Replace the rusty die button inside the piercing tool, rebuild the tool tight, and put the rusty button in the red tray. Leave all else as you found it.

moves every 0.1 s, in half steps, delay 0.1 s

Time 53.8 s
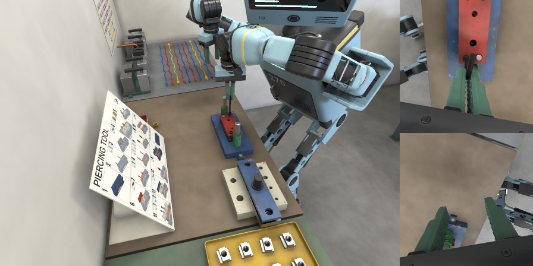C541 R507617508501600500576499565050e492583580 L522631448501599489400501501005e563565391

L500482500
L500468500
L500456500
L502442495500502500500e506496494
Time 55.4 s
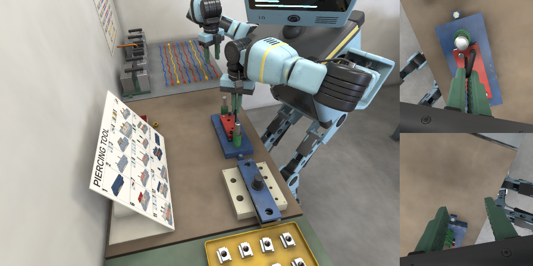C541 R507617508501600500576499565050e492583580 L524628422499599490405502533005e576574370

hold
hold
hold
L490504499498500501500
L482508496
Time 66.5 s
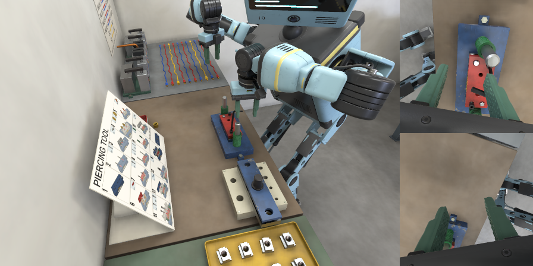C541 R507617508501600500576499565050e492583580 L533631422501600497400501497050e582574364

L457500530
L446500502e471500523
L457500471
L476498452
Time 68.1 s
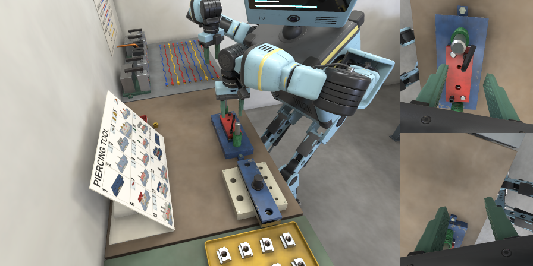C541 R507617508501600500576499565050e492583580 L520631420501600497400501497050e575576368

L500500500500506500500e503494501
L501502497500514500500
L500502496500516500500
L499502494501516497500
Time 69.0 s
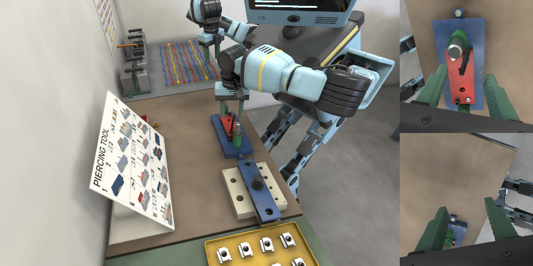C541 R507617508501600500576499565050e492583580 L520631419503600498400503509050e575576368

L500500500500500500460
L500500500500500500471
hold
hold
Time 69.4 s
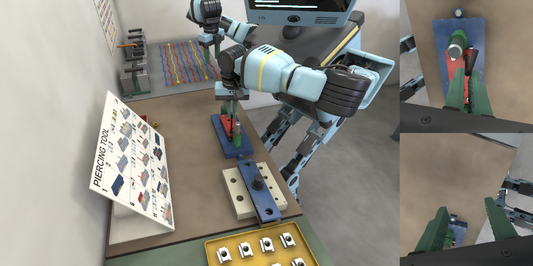C541 R507617508501600500576499565050e492583580 L520631419503600498400503509006e575576368

hold
hold
L502500504494500501500
L501500506489500501500
L500500509487500501500
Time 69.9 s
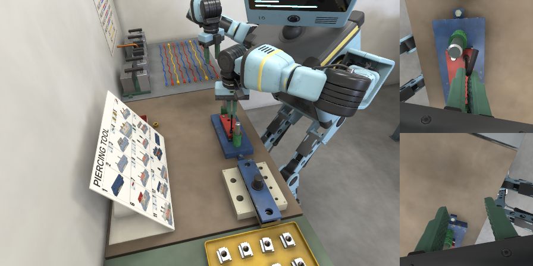C541 R507617508501600500576499565050e492583580 L521631420502600495400502509005e575575370

L500500509488500502500
L501500506492500502500
hold
L500492500
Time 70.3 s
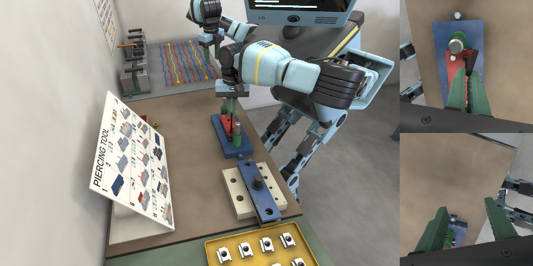C541 R507617508501600500576499565050e492583580 L521631421501599487400502509005e573573372

L500482500
L500464500
L502446499
L505426493
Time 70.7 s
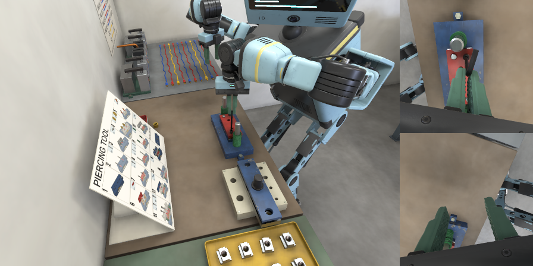C541 R507617508501600500576499565050e492583580 L521626421501599488400502509005e574570373

L509418484e525460504
L519438464
L529472445
L537508427
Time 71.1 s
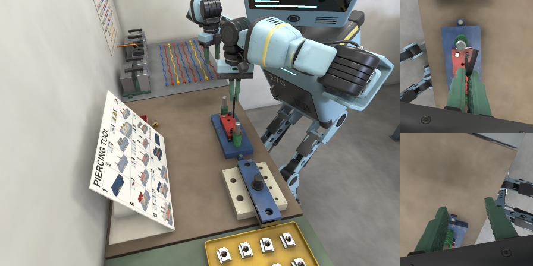C541 R507617508501600500576499565050e492583580 L524612416501599488400502509005e581566370

L541532418500498500500
L546542413
L546542413497498499500e570532450
L544542414e572530456
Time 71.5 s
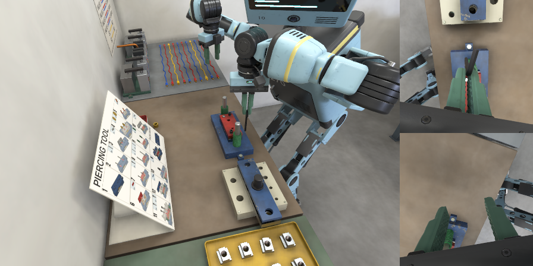C541 R507617508501600500576499565050e492583580 L533618398501599488400502508005e596573358

L541544418e569538460
L534554433500498500500e560538467
L524564452
L513562477
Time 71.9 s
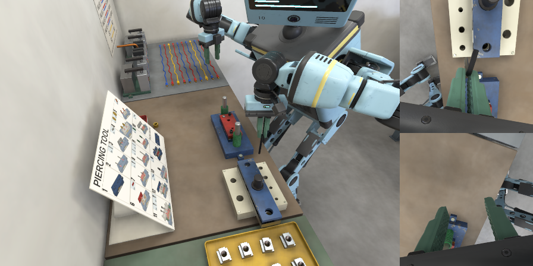C541 R507617508501600500576499565050e492583580 L541629383501599488400502507005e608581350

L503554494
L500530500
hold
hold
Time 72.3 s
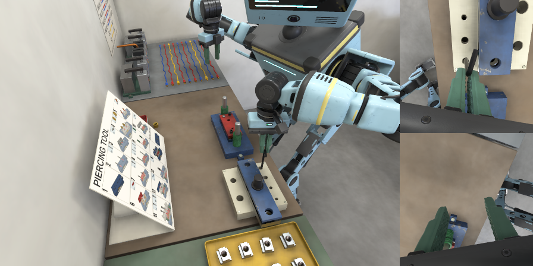C541 R507617508501600500576499565050e492583580 L542638381501599488400502507005e609585349

hold
hold
L497508511
L497518520498500501500
L497522515
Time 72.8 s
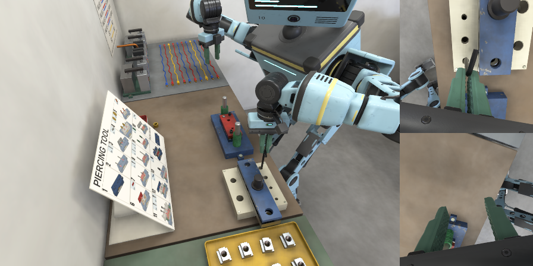C541 R507617508501600500576499565050e492583580 L542639382501599487400502507005e607585349

L497520504
L500530500
L502538499
L500534500
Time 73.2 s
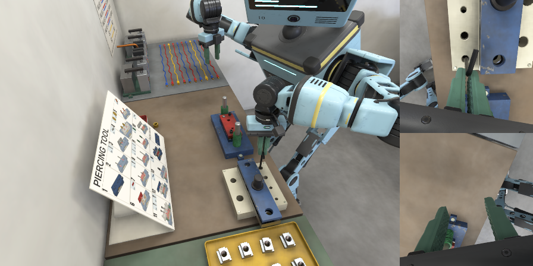C541 R507617508501600500576499565050e492583580 L542645384501599487400502507005e606588349

L500524500
L500512500
hold
hold
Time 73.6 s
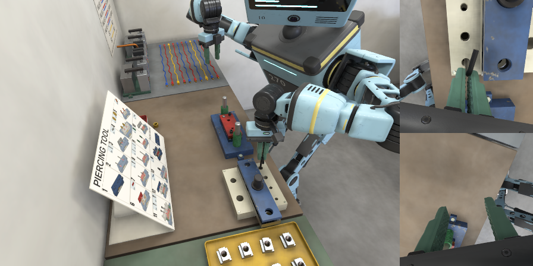C541 R507617508500600500576499565050e492583580 L542649384501599486400502507005e606589349

L500506500500500500524
hold
hold
hold
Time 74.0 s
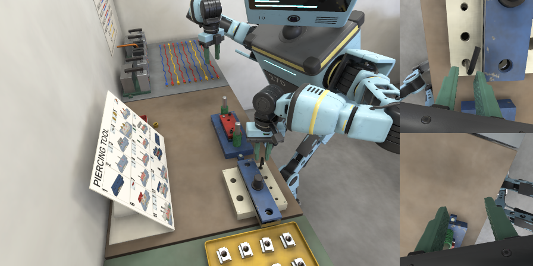C541 R507617508501600500576499565050e492583580 L542649384501599486400502507029e606589349

hold
hold
L498478501e500480504
L497454506502498499540
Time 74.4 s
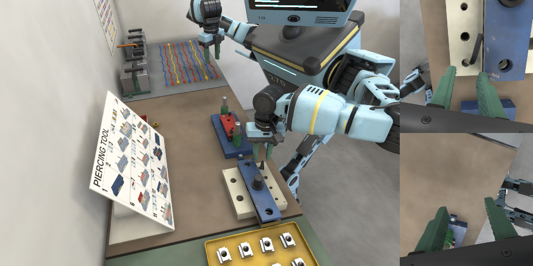C541 R507617508501600500576499565050e492583580 L542648384501599486400502507029e606588349

L492432523502496499540
L485422540502494499539
L475434562504492500500
L467450580506490499500
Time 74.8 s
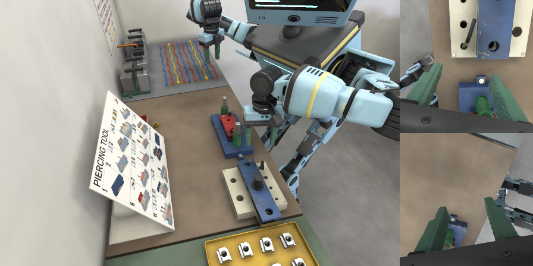C541 R507617508501600500576499565050e492583580 L538633392501599488400501503075e600580353

L463470591506488499500e431468540
L462482596506486499500e429470546
L462486596506486499500e430474550
L460486597507486501500e430480555
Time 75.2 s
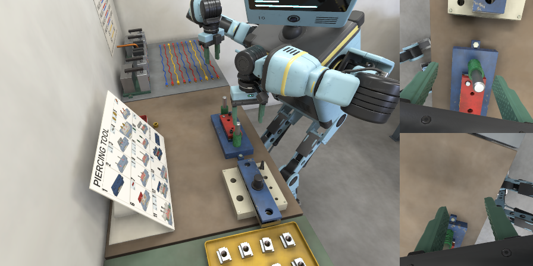C541 R507617508501600500576499565050e492583580 L530628412503600492400502493075e584574363

L462488596507486501500e435484556
L464494593507486501500e441488555
L470512578505488502500
L476538556504492500500
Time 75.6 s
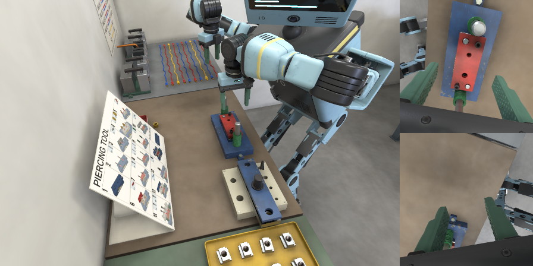C541 R507617508500600500576499565050e492583580 L522627431503600497402502483075e571571375

L485568531
L493586513503498501500
L499578503
L502558499
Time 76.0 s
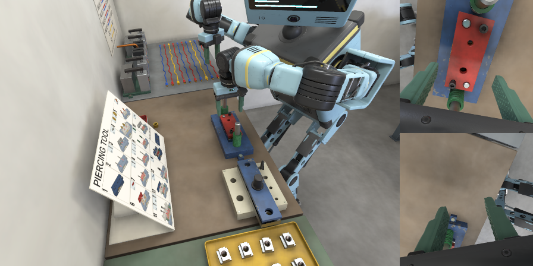C541 R507617508501600500576499565050e492583580 L520643436503600498402502481075e566579376

L502532499
Le499496503
hold
hold
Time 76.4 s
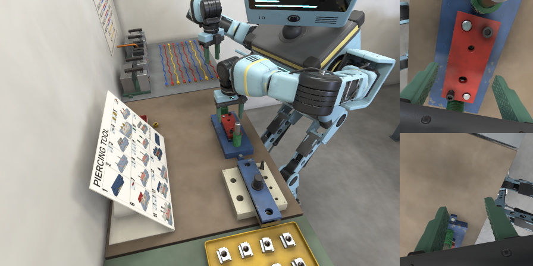C541 R507617508501600500576499565050e492583580 L521647435502600498402502481075e566580376

L500520500
L501542497498502501493
L503554494
L504552491
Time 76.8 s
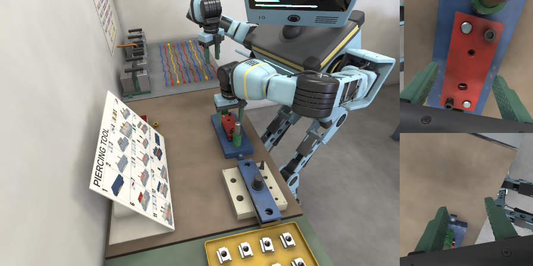C541 R507617508501600500576499565050e492583580 L521655435502600497402502482068e565584375

L502544492
L502532495
L500516500
L500510500499500498460
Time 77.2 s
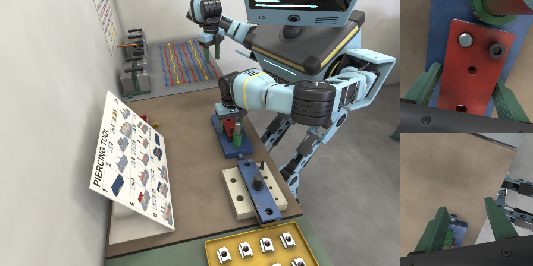C541 R507617508500600500576500565050e492583580 L521661434501600497402501482068e564587374

L500510500501500497460
L500510500501500497460
L500510500501500497490
L500510500501500497490
L500510500501500497490
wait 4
L500502500
L500494500
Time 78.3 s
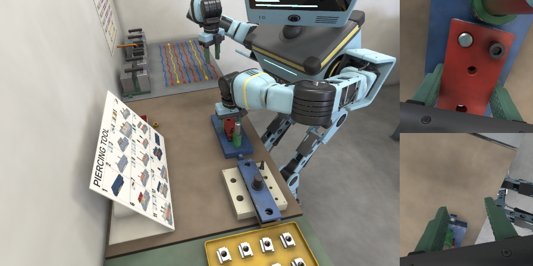C541 R507617508500600500576499565050e492583580 L521661434501600497402501482056e564588374

L500486500
L500480500
L500478500
R503500501
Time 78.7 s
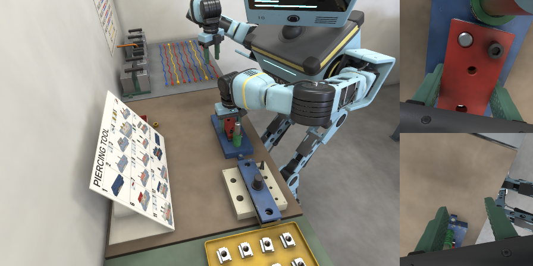C541 R507617508501600500576499565050e492583580 L521660434503600498402503482056e564587374

hold
L499480503
hold
hold
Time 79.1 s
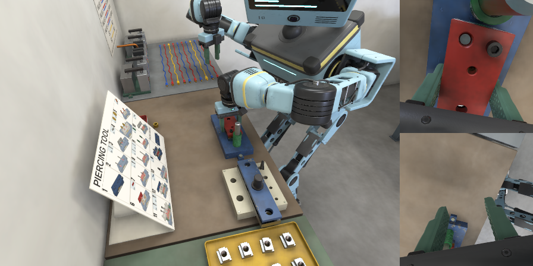C541 R507617508501600500576499565050e492583580 L521658434503600498402502482056e565586375

L502478499
L500460500
L500446500
L501438502e509468504
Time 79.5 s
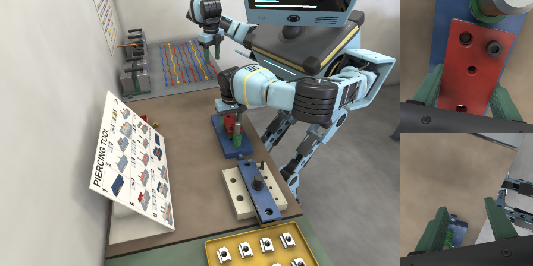C541 R507617508501600500576499565050e492583580 L521653434503600498402502482056e565584374

L500424500e512462505
L500412500e515456506
L500410500e514456508
L501416497e516462505
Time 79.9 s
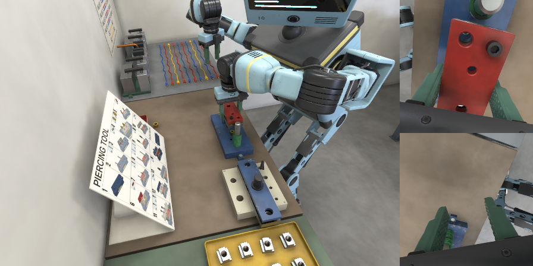C541 R507617508501600500576499565050e492583580 L521638434503600498402502481056e568575375

L503434485e520472496
L507452467e525484484
L510472444e535494469
L514486426e545504457
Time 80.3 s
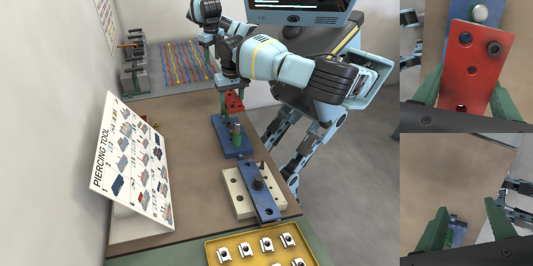C541 R507617508501600500576499565050e492583580 L522627429503600498402502481056e574572372

L515492416e551512451
L517492411498500501500e556510453
L518492408e556510457
L518492408e556514460
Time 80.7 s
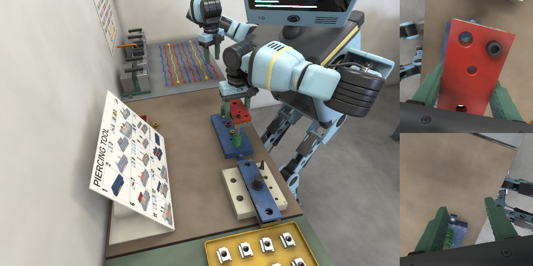C541 R507617508501600500576499565050e492583580 L525627410503600498402502482056e585575362

L518492408e555518463
L519492410e553514468
L517492411e552510474
L517492411e549510477
